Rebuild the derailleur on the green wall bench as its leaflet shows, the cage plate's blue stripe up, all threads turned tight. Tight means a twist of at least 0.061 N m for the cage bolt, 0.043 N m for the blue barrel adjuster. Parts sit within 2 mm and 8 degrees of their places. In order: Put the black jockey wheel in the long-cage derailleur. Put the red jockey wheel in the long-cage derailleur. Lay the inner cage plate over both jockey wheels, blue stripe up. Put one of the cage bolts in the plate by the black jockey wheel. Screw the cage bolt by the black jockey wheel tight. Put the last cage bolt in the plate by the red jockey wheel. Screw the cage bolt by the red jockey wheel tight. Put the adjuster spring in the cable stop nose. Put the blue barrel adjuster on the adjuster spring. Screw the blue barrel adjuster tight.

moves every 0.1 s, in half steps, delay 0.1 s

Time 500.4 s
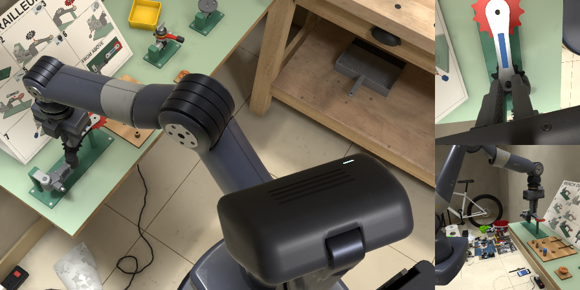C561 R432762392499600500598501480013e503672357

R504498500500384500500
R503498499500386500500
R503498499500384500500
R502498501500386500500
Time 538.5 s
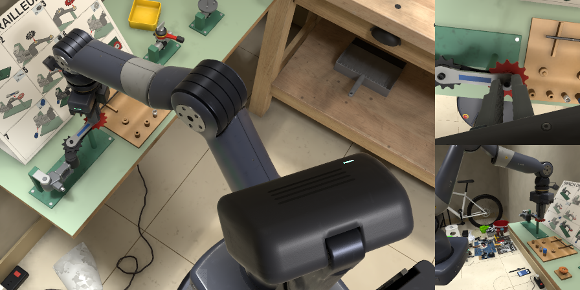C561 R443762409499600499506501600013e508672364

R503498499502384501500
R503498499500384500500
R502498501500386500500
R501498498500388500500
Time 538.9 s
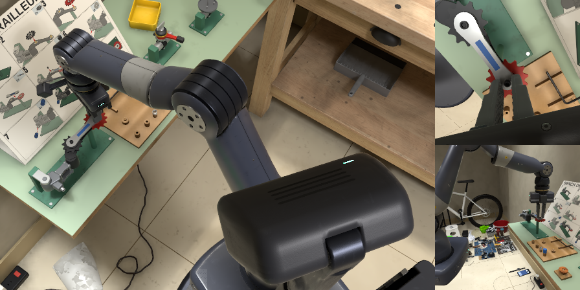C561 R443762409499600500421500561013e508672364

R501498498499384502500
R503498499499384502500
R504498502502386501500
R503498499502392501500
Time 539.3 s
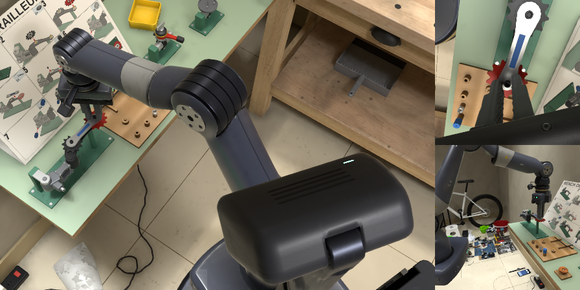C561 R443762409499600499401499490013e508672364

R501498498500434500500
hold
hold
hold
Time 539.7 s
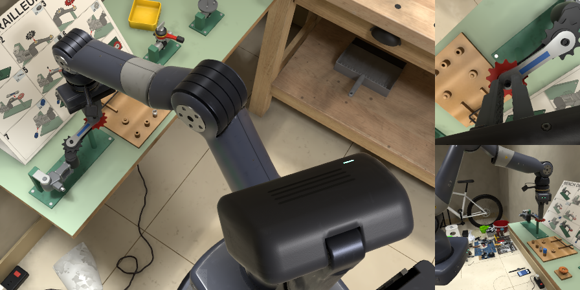C561 R443762409499600500419499442013e508672364

R503498499500500500487
hold
hold
hold
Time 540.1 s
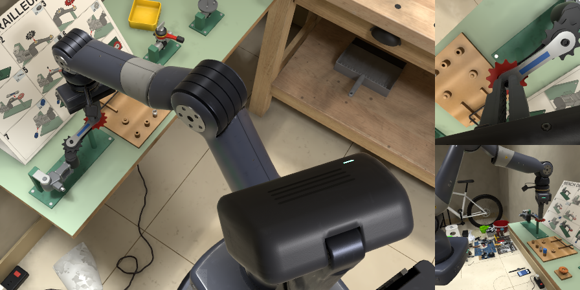C561 R443762408500600500419499442007e508672364

R503498499499526502500
R503498499500574500500
R503498499500608500500
R503498499500616500500
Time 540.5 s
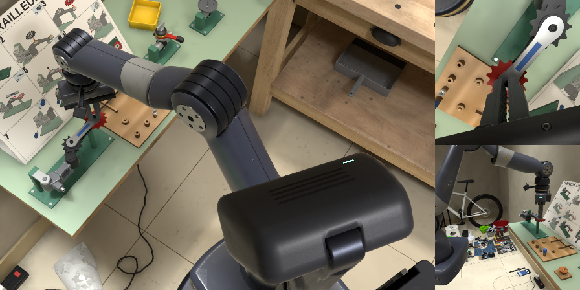C561 R443762408499600500403499475006e508672364

R503498499500616500500
R504498500500616500500
R504498500500616500500
R504498500498618499500
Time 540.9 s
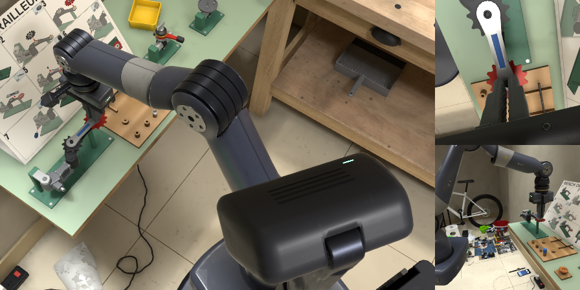C561 R443762408498600500420499560006e508672364

R503498499498618499500
R503498499501618498500
R503498499501616498500
R503498499500618500500
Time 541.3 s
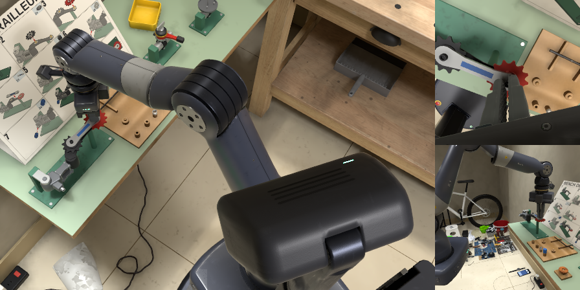C561 R443762408499600500497500600006e508672364

R504498500499616502500
R504498500500620500500
R503498499498620499500
R503500499498618499500
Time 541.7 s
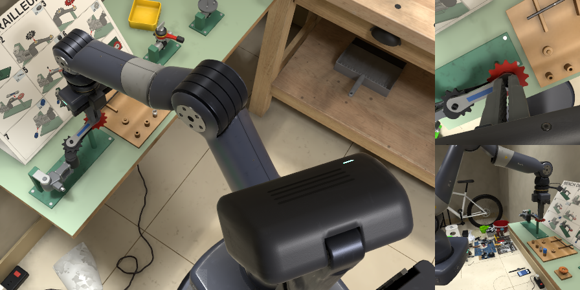C561 R443762409499600500583501556006e508672364

R503500499500618500500
R503498499500618500500
R503498499500618500500
R503500499500620500500
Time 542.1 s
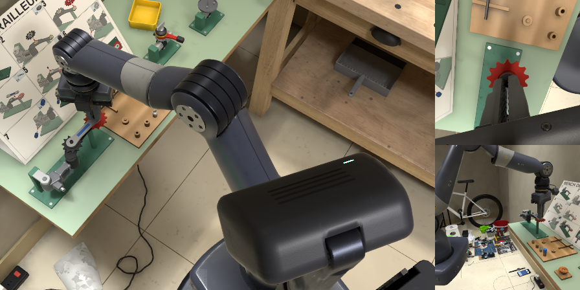C561 R443762409499600500596501471006e508672364

R503500499500618500500
R503498499500618500500
R503498499500616500500
R503498499500616500500
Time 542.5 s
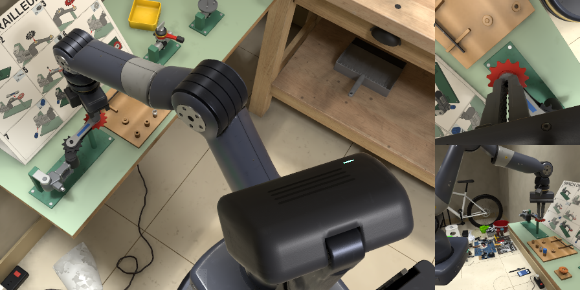C561 R443762408499600500547500412006e508672364

R503498499500590500510
R503498499500546500507
hold
R502498501
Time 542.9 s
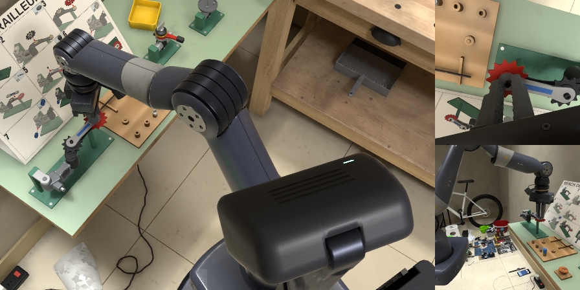C561 R443762408499600500496500400013e508672364

R502500501500474500500
R502500501500428500500
R503498499500394500500
R503498499500386500500
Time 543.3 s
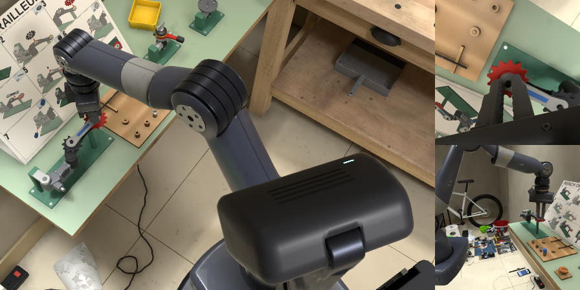C561 R443762409499600500531500405013e508672364

R503498499500386500500
R503498499500386500500
R503498499499386502500
R503500499499386502500
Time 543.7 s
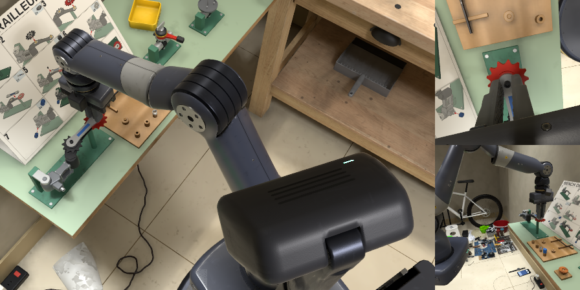C561 R443762409499600500593501463013e508672364

R503500499500384500500
R503498499500384500500
R500498500500384500500
R502498501500384500500
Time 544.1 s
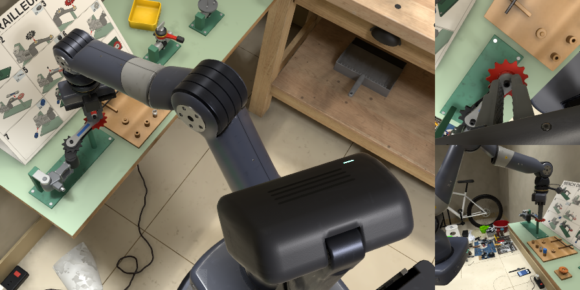C561 R443762408499600499588501547013e508672364

R503498499500384500500
R503498499499386502500
R503498499499384502500
R503498499502386501500
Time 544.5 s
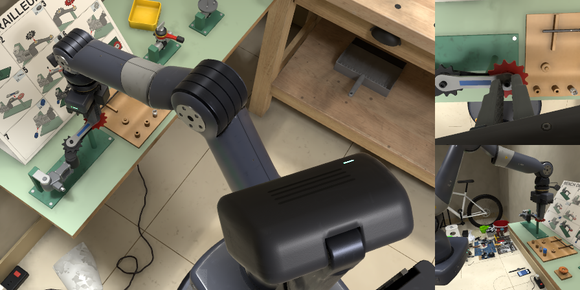C561 R443762409499600499521501598013e508672364

R503500499502384501500
R503500499500386500500
R502498501500386500500
R502498501500386500500
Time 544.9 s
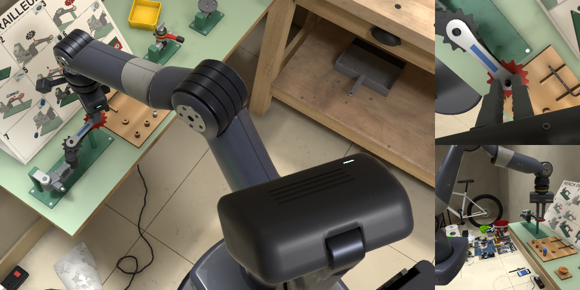C561 R443762408499600500438500579013e508672364

R503498499500386500500
R503498499499384502500
R501498498499386502500
R503498499502386501500
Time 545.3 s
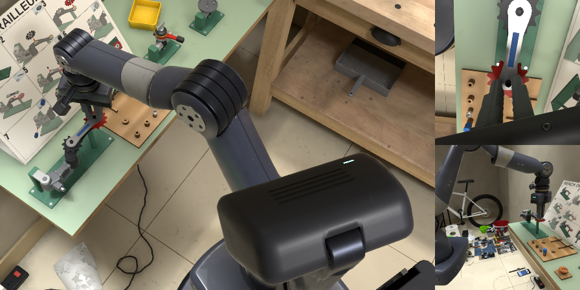C561 R443762409499600499400499503013e508672364

R503500499502412501500
R503498499500458500500
R502498501500488500500
hold
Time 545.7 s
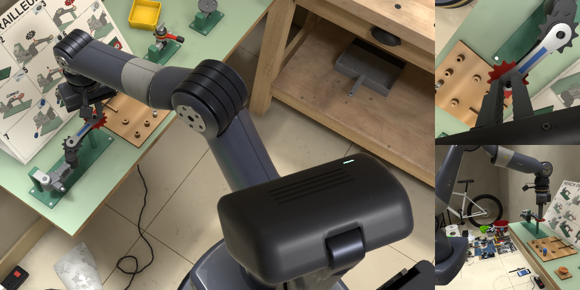C561 R443762408499600500412499453013e508672364

hold
R503498499500502500487
hold
R503498499
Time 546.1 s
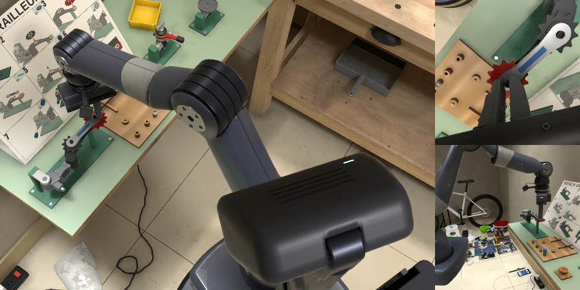C561 R443762408499600500411499453007e508672364

hold
R503500499500526500500
R504500500500574500500
R504500500500608500500
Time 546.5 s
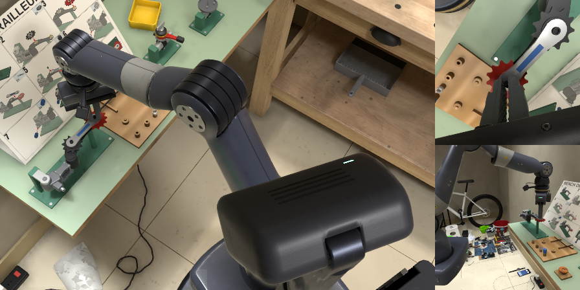C561 R443762408499600500405499467006e508672364

R504500500500618500500
R504500500500618500500
R504500500498618499500
R504500500498620499500
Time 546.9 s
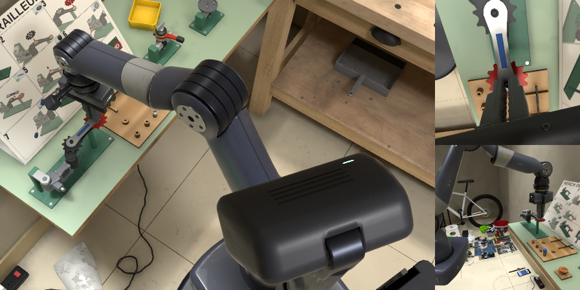C561 R443762408498600500414499552006e508672364

R504500500498620499500
R504500500501618498500
R504500500501618498500
R504500500498618499500
